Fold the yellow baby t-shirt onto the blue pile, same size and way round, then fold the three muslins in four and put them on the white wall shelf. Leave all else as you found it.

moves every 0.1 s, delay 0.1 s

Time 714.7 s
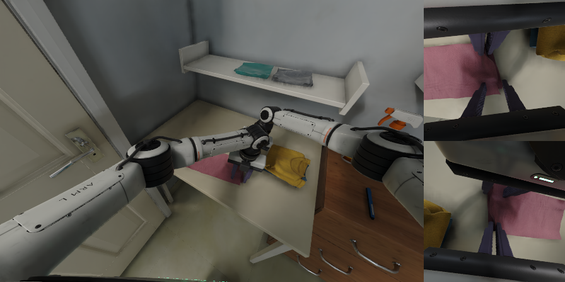C546 R538642352472596493408476531008e589556292 L533644329494600502594506467034e471564295 E503546

L496504501
L496504501500500501496
L496504501
L496504501500500501494
L496503501
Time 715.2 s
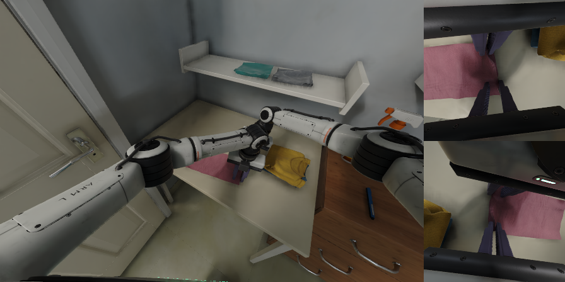C546 R538642352472596493408476531008e589556292 L532644330494600502594506468024e470564295 E503546

L496503501500499500496
hold
L497504500500500501495
L497504501
L496504501500500501495
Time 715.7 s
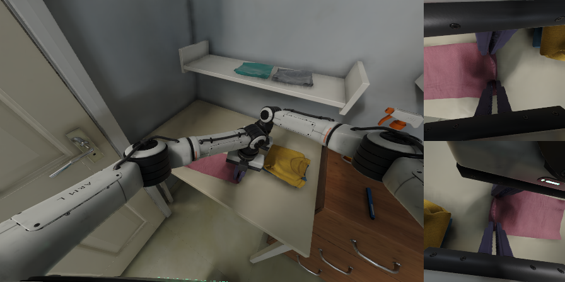C546 R538642352472596493408476531008e589556292 L531644330495600503595506468010e469565295 E503546

L496504501500500501495
L497503500
hold
L498504500
hold
L498503500
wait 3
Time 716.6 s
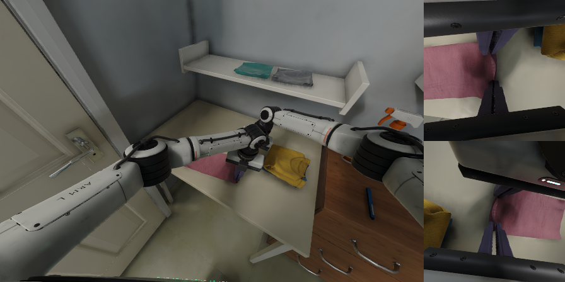C546 R538642352472596493408476531008e589556292 L531644330494600503594507468002e469565295 E503546

hold
L498504500
hold
hold
L498503500
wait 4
L498504500
hold
hold
L498503500
hold
hold
hold
L498504500
hold
hold
L498503500
hold
hold
hold
L499504500
hold
hold
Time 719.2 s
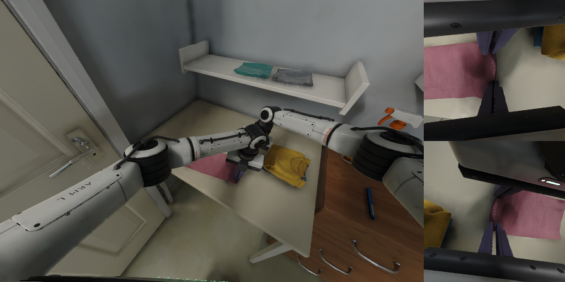C546 R538642352472596493408476531008e589556292 L531644330494600503594507468002e469565295 E503546

L498503500
hold
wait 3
L499504500
hold
hold
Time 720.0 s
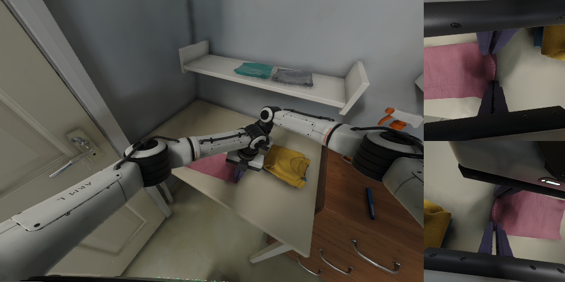C546 R538642352472596493408476531008e589556292 L531644330494600503594507468002e469565295 E503546

L498503500
hold
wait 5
L499504500
hold
hold
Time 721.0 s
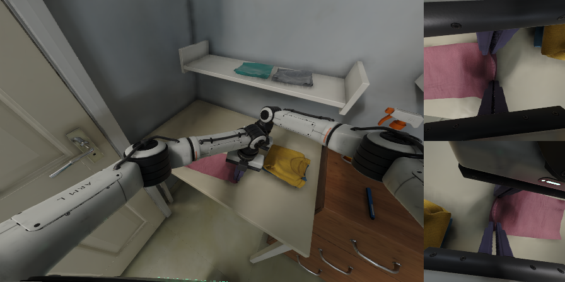C546 R538642352472596493408476531008e589556292 L531644330494600503594507468002e469565295 E503546

L499502500
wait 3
L499501501
hold
L499500500
hold
hold
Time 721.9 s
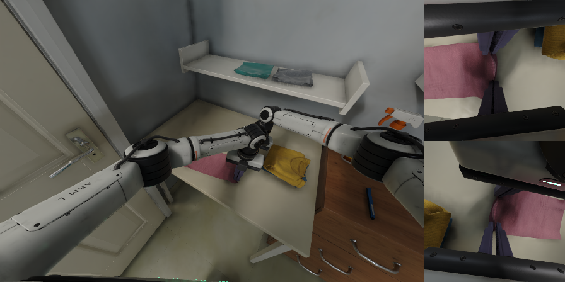C546 R538642352472596493408476531008e589556292 L531644330493600503594507468002e469565295 E503546

hold
hold
hold
L500501500
hold
hold
L500501500500500500506
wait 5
L500500500500500500495
hold
hold
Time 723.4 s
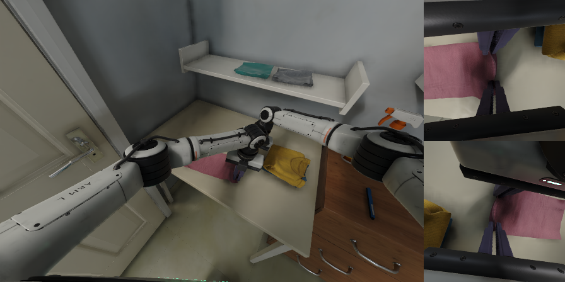C546 R538642352472596493408476531008e589556292 L531644330493600503594507468006e469565295 E503546

hold
hold
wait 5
R500500500499500499500 L499498500501500501500
R499499500499500498500 L499496501502500502500
R499497501499500497500 L498494501503501503500
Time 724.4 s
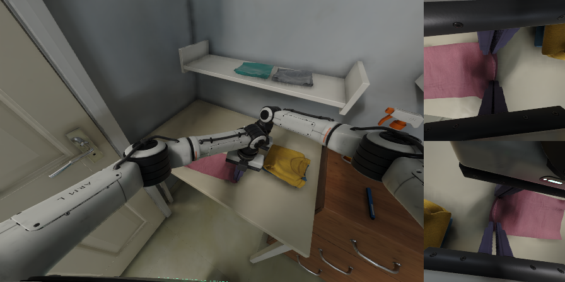C546 R538642352473596493408476532008e588556292 L530644330493600503594508468001e469564295 E503546

R499496501499500497500 L498492500503501503500
R499495501499500497500 L498490500504501504500
R498493501499501496500 L498489501504501504500
R497491501500501498500 L498488501504501503500
R497489501502501500500 L497488501504502502500
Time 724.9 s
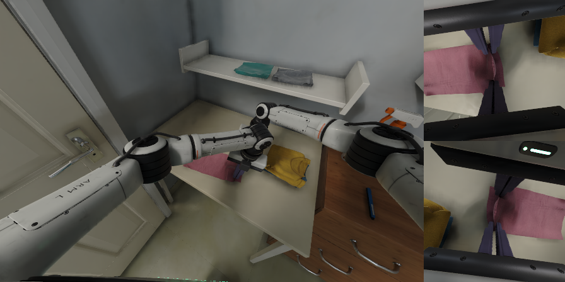C546 R538640352477597491407481532008e585554294 L530640330487599509593515467001e469562296 E503546

R497488502502502501500 L495488501503502501500
R497488501502502501500 L495488501503502500500
R497489501501502501500 L495489501503502500500
R498490501501501501500 L496491502502502501500
R499494500 L498495501
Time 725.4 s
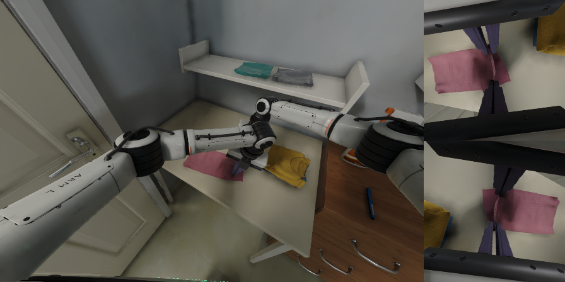C546 R536633353477597495409480535008e588551293 L527633331486597518592519465001e465559298 E503546

R500498500 L499498500
hold
hold
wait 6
R500501500500500501500 L502504500499498499500
R501502500499499503500 L505507501498497497500
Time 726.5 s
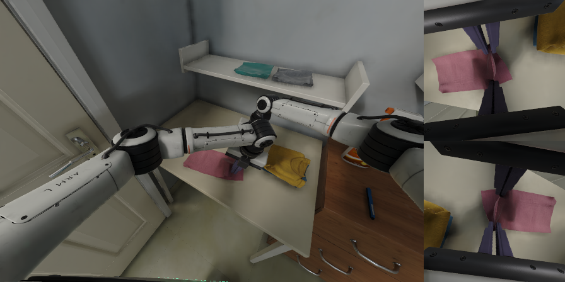C546 R535631353477597496409480535008e589550293 L526631331485597518591520464001e464559299 E503546

R502504500499498504500 L507509501497496496500
R502504499498498504500 L508511500496495496500
R503504499498498504500 L509512500495495496500
R502504499499498504500 L508511500496495496500
R502504499499498504500 L507509501497496496500
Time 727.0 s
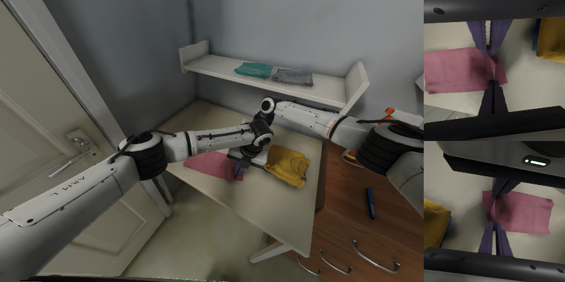C546 R536633353470595492409474533008e589553292 L530637331490599510595512471001e467562297 E503546

R501503499499499503500 L506508500497497497518
R501502500499499502500 L504505501497498497500
L503502501497499497536
L501501501
L501501500499500500533
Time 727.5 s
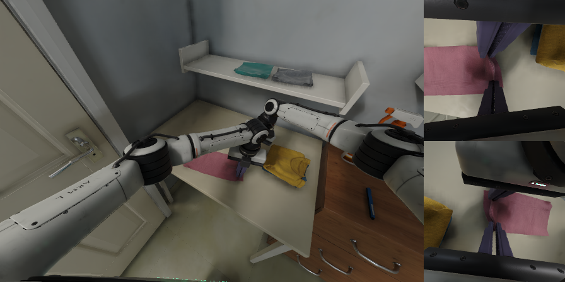C546 R537634353466593490410470531008e589555292 L533640332496600504597505475003e469563295 E503546

L502501500
L502501500499500500500
L501501500
L500501501
hold
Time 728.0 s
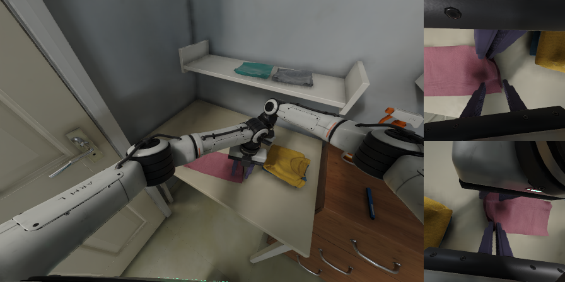C546 R537634353466593490410470531008e589555292 L534641332496600501597504475045e471563295 E503546

hold
hold
L500503499
L499507499
L499508499
L499507499499500500500
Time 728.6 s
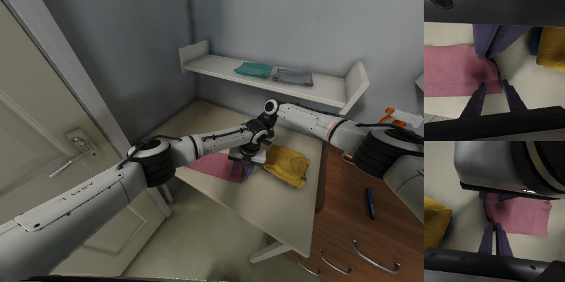C546 R537634353466593490410470531008e589555292 L534642332496600502597504475045e471564294 E503546

hold
hold
L501500500
hold
L500500500
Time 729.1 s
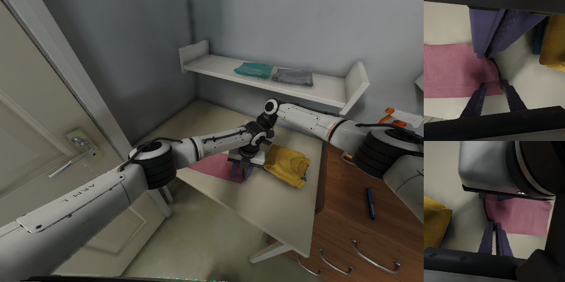C546 R537634353466593490410470531008e589555292 L534644331496600501597504475045e472565294 E503546

hold
L500502500
L500503500
L500504500
L499505500500500500494
hold
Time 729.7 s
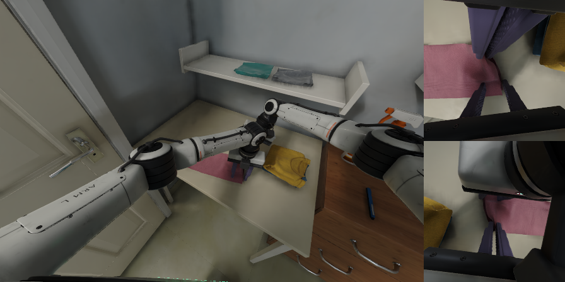C546 R537634353466593490410470531008e589555292 L534645332497600501597503475045e472565294 E503546

L498504500500500501492
L497504501
L496504501
L495504501500500501492
L494504501
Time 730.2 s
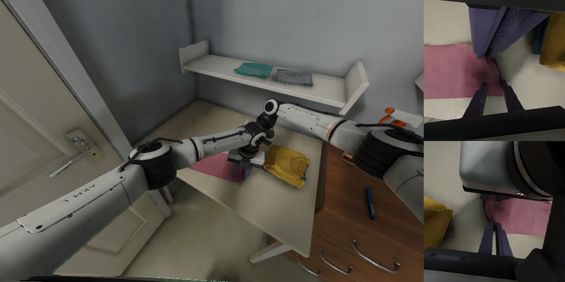C546 R537634353466593490410470531008e589555292 L533645332497600501597503475038e471565294 E503546

R500500500 L495504501500500501497
L495505501500500501490
L495505501500500501496
L496505501500500501500
L495505501
L495505501501499502500
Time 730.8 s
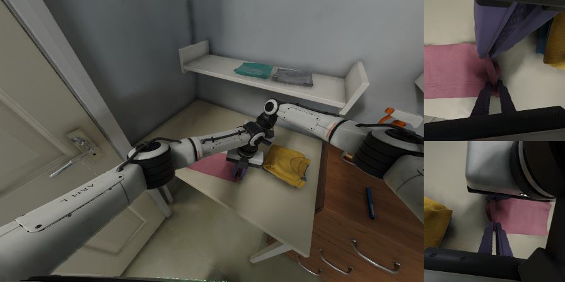C546 R537634353466593490410470531008e589555292 L532645332495600501597505474020e471565294 E503546

hold
L497505501500500501495
hold
hold
hold
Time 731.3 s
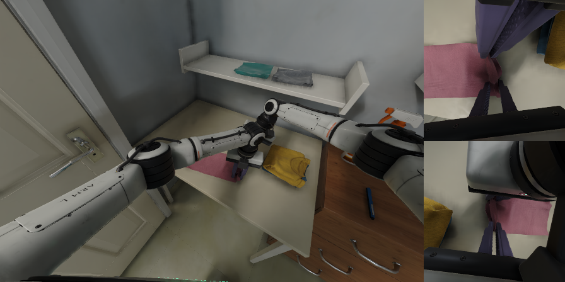C546 R537634353466593490410470531008e589555292 L531644332495600502597506475023e471565294 E503546

hold
hold
hold
L495505501500499501496
L495505501500499502500
L495505501500500502495
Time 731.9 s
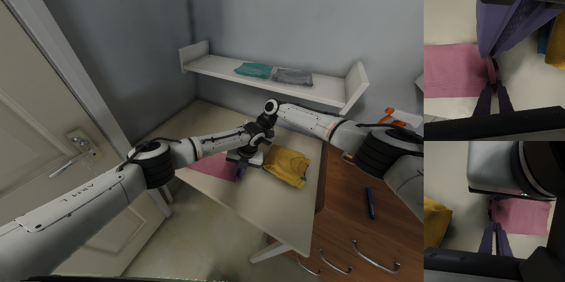C546 R537634353466593490410470531008e589555292 L531645332494600502597506475015e471565294 E503546

L494505502501500502500
L493505502501500502494
L492505502500500502494
L494505501
L496504501500499501500
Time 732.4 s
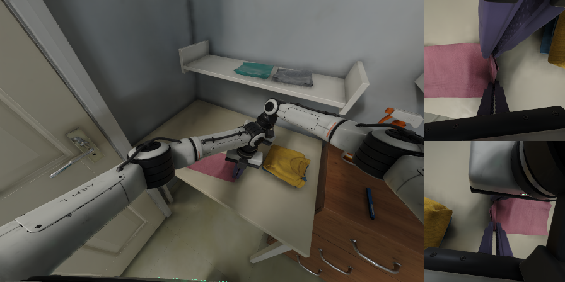C546 R537634353466593490410470531008e589555292 L530644333492600502596508475004e471565294 E503546

hold
hold
R499500501500500499500 L497501500501501501500
R499499501500500498500 L496497500502501502500
R499498501500500497500 L496492500502502502500
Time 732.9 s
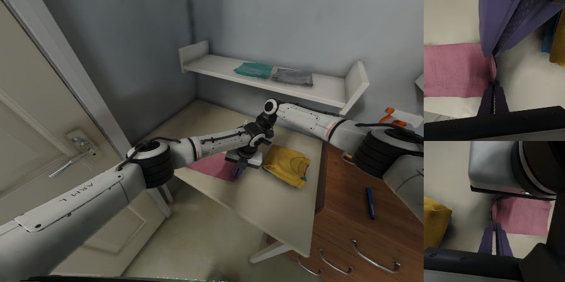C546 R537634353466594490410471531008e589555292 L529644332491600504596510474004e470565294 E503546

R499498501500500497500 L498489500502503502500
R498497501501501497500 L498487499503503502500
R497497501501502497500 L497487499504503502500
R498496501501502497500 L496486500504504502500
R497495502501502497500 L496486500504504502500
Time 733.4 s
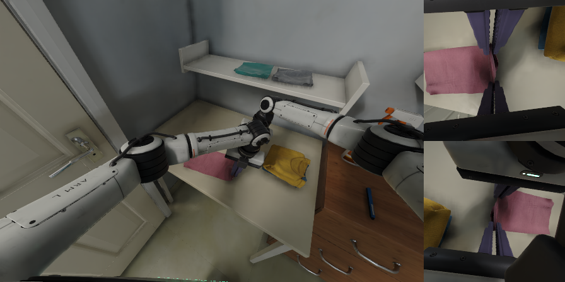C546 R536633353471595491409475533008e587553293 L527638332488599509594514470004e467563296 E503546

R497495502501502498500 L496488500504503502500
R496495501501502498500 L496489500503503502500
R498495501501502498500e499493502 L497490500503503502500
R498496501e498494502 L497492500502502502500
R498498500500500499500 L498496500501501501500
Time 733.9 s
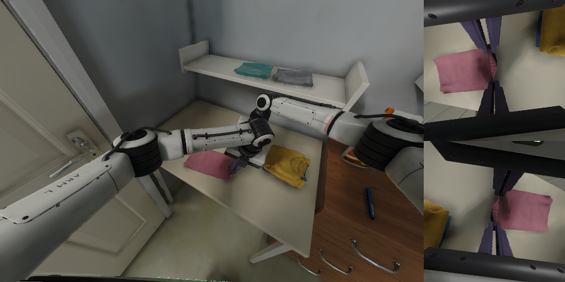C546 R534630354475597494409479536008e587550294 L525631332485597518591521465004e464560298 E503546

hold
R500500500
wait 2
L500500500
R499497500501502501500 L498496501501502501500
R497490501502504503500 L495489503501504503500
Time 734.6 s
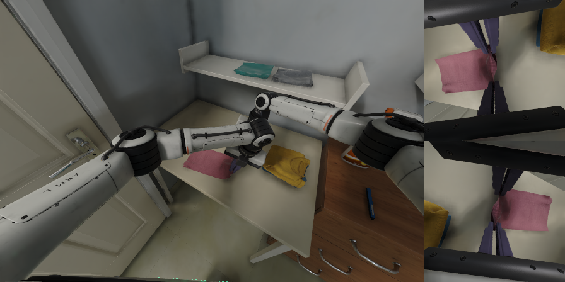C546 R534630354476597494409480536008e586549294 L525631332485597519591521465004e463560299 E503546

R496485502502505504500 L493484504502506504500
R495484501501506504500 L492482504502506504500
R495483501502506504500 L491482504502506504500
R495482502503506505500 L490481504502507504500
R495481501502507505500 L490481504502508505500e493484505
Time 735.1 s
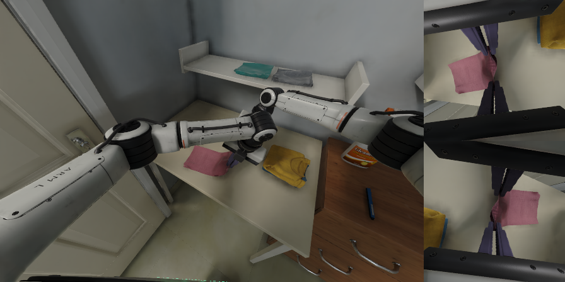C546 R532623355470595500414473543008e593547292 L522623334481595523586528457004e461555300 E503546

R494481501502508506500e514491494 L490479505503508505500e494484505
R494480501503508506500 L490478505503508505500e494486504
R495478500504509506500 L489478505504509506500
R495477500504510506500 L489478505504510506500
R496477500504510506500 L489477506505510506500
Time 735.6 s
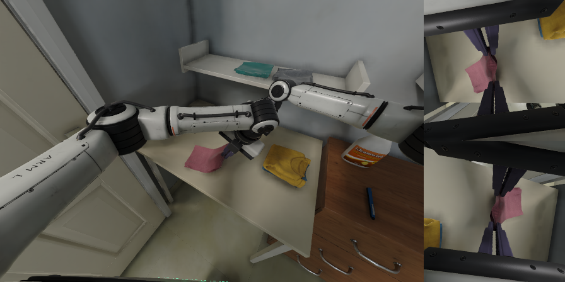C546 R529610355460591512426460554008e602542288 L515610337476591533574539445004e457547303 E503546

R495477500505510506500 L488477506505510506500
R495477500505511506500 L488477506505511507500e490480502
R495476500505511506500 L489476506505511507500e490473502
R495476499505511506500 L489476506505511506500e489474501
R495477499505511506500 L489477506505511506500e487479500
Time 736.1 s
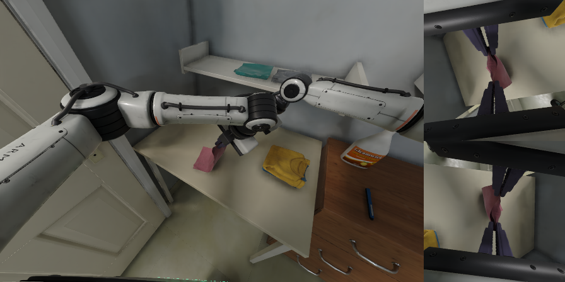C546 R526598355455584530444447564008e610539282 L509598340474584547556553436003e451537304 E503546

R495476499506511505500 L489476507506511505500
R495476499506511504500 L490476506506510504500
R494477499506510503500 L491477506506510504500
R495479499506510503500 L491479506505509504500
R496480499505510503500 L491480506505509503500
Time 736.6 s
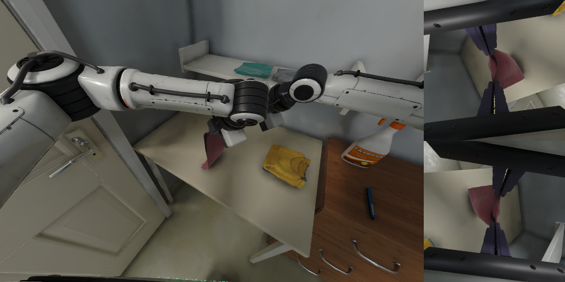C546 R523585355455576547461436567002e614534279 L504585343478577560539564433003e443526304 E503546

R496481498505509503500e498489500 L493481505505508503500
R494482498505508502500e498491501 L493482505505508503500
R495484498504508502500e497494502 L493483505504507502500
R496485499504507502500e495495503 L493484504504507502500
R496485499504507502500 L494486504504507503500
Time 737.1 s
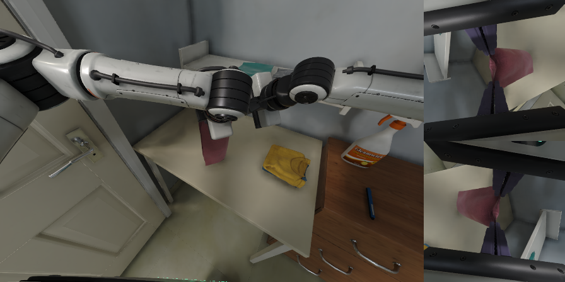C546 R521573354462568563478428565002e614529279 L499573347485569571523572435003e434520303 E503546

R496486498504507502500 L495486504504506503500
R497490498503505502500 L496489503503504501500
R498495499 L498495501501502500500
hold
hold
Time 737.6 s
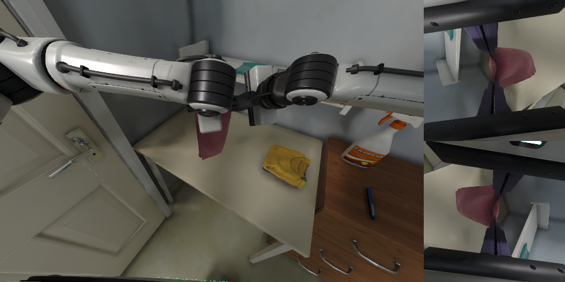C546 R519567353466563570487423563002e612528280 L497567348491564576514577437003e428517301 E503546

hold
hold
hold
hold
hold
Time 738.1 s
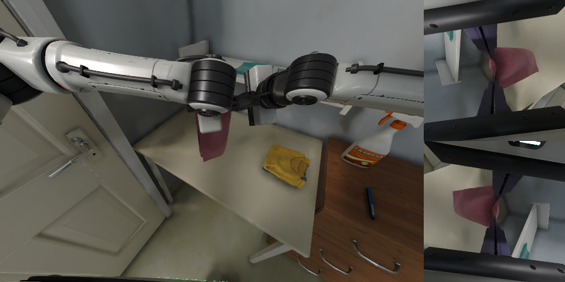C546 R519567353466563570486423563002e612528280 L497567348490564576514577437003e428517301 E503546

hold
hold
hold
hold
hold
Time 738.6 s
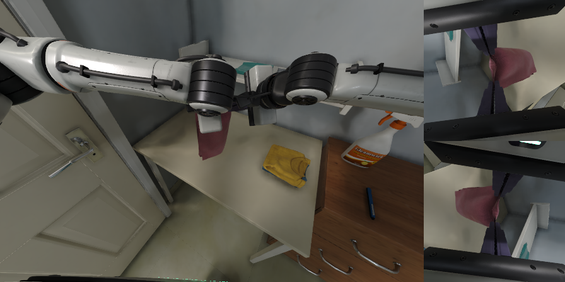C546 R519567353466563570486423563002e612528280 L497567348490564576514576437003e428517301 E503546

hold
hold
hold
hold
hold
R498493499502503500500 L497492502502503500500
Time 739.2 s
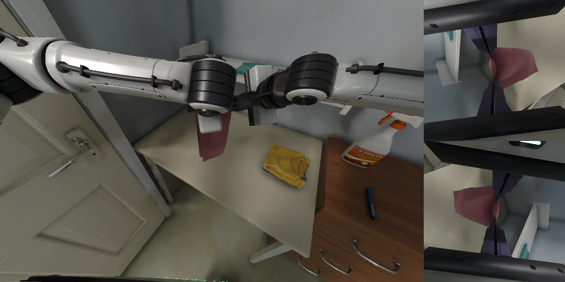C546 R519567353466563570486423563002e612528280 L497567348490564576514576437003e428517301 E503546

R496485498504506500500 L495485504504506501500
R493480497505507500500 L493480504505507501500e481490493
R494478497506508501500 L493479504506508500500e478490491
R493476497506509501500 L492476505507509501500
R492474498507510500500 L491474506507510501500
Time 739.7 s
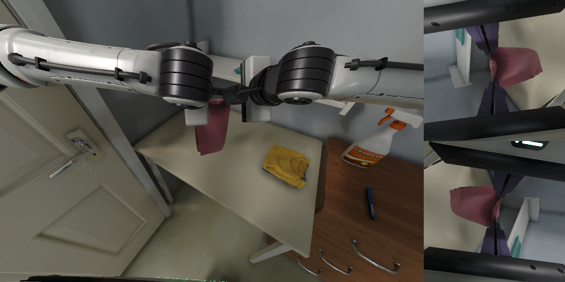C546 R516558352475556579495418557002e608524283 L493558350500557582506582443003e420514298 E503546

R490471498507511500500 L490470507507511501500
R489469498507512501500 L489468507507511501500
R490467499508511500500 L489467507508510500500
R489467499508510500500 L490467507508510500500
R489468499507509500500e469477503 L490469507507508500500
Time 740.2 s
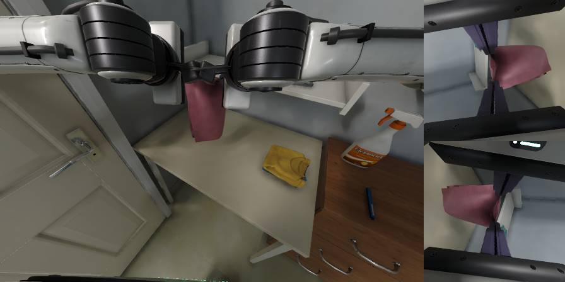C546 R511541351492544589506411545002e593515289 L488541354516545588494589455003e404512290 E503546

R489470499506508499500e471479501 L490470506506507499500
R490473500505507498500e473484501 L490472506506506499500
R490475501505506499500e476486500 L491475506505505499500
R490477501505505499500 L493477505505505499500
R492480500504504499500 L494480504504504499500
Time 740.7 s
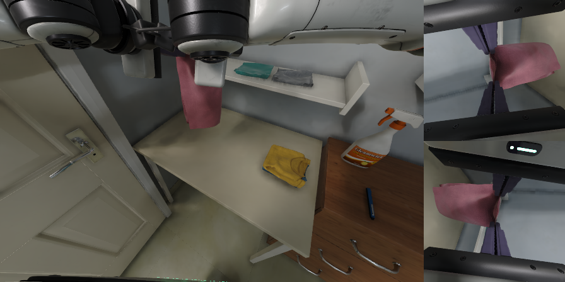C546 R505525351506535594510407534002e577505290 L483525357528535589490594466003e392513281 E503546

R495489500503503500500 L496489502502502500500
L499497501501501500500
R501500501
L500500500
hold
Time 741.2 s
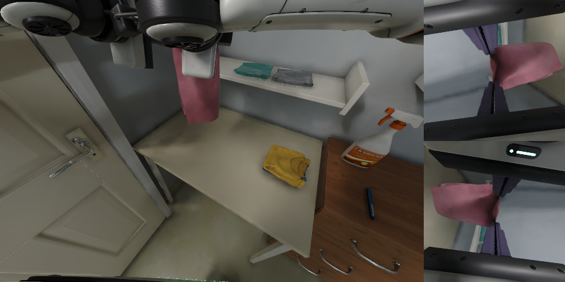C546 R503521351509532594511405531002e572502289 L481521358531532590489595470003e389514279 E503546

hold
hold
hold
hold
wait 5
L501500500e501505503
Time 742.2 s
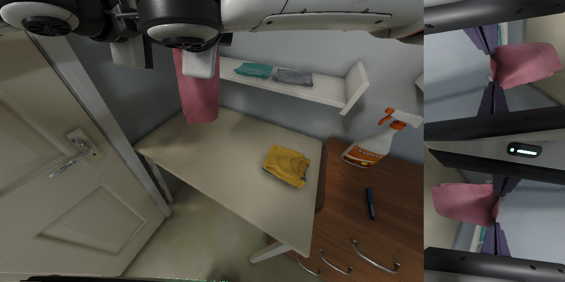C546 R503521351509531594511405531002e572502289 L481521358531532590490595470003e389514279 E503546

Le503518510
Le504527514
Le507529515
Le507530514
Le510531514
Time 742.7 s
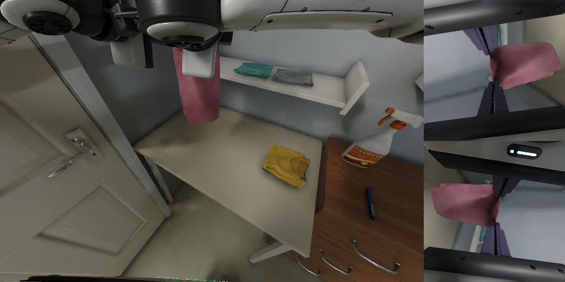C546 R503521351509532594511405531002e572502289 L481521358531532589490595469003e391524284 E503546

Le512532514
Re500500500 Le516532514
Le518533513
Le523533513
Le526532512
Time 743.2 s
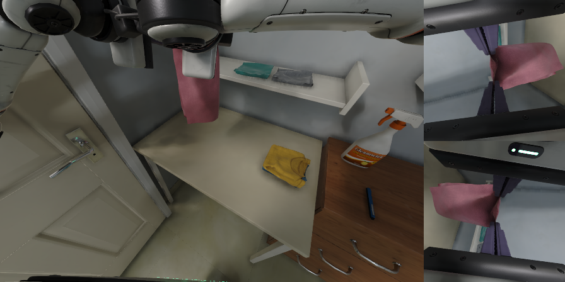C546 R503521351509532594511405531002e572502289 L481521358531532589489595469003e399542291 E503546

Le527531510
Le531530509
Le536529508
Le538528506
Le540525504
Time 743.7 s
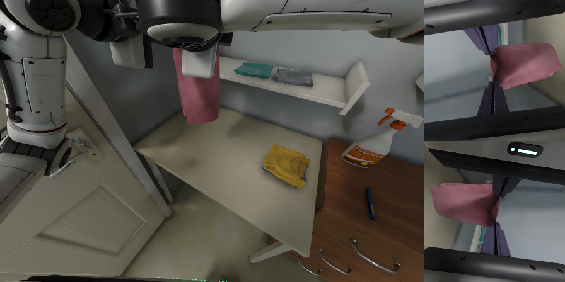C546 R503521351509532594511405531002e572502289 L481521358531532589490595469003e415559297 E503546

Le542522502
L500500500e534515501
Le517506500
hold
hold
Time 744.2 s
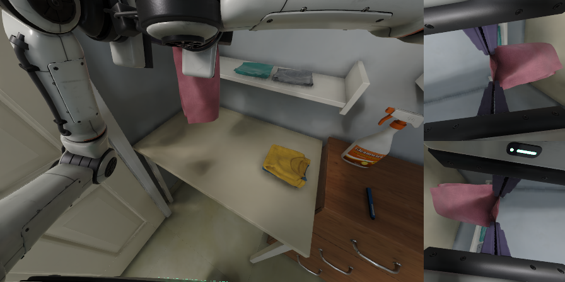C546 R503521351509532594511405531002e572502289 L481521358531532589490595469003e433569298 E503546

L500500500
hold
hold
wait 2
B504500507
B511500523
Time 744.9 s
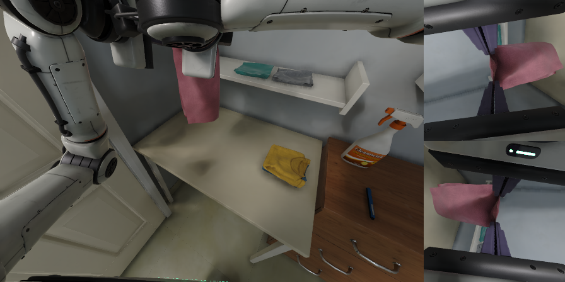C546 R503521351509531594511405531002e572502289 L481521358531532590490595470003e433569298 E503546

B520501540
R497501502 L498501502 B527501552
B529501555
L499500500 B526501550
R500499499500499500500 B518501537
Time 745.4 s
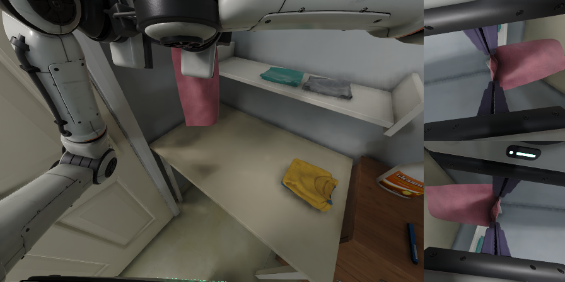C546 R503521351509532594511405531002e572502289 L481521358531532590490595469003e433569297 E503546

R500499498 B509501519
R502499498500500500500 L502499498 B506500498
R503499498 B513500478
B524499461
R502502504 L502502505 B535498449
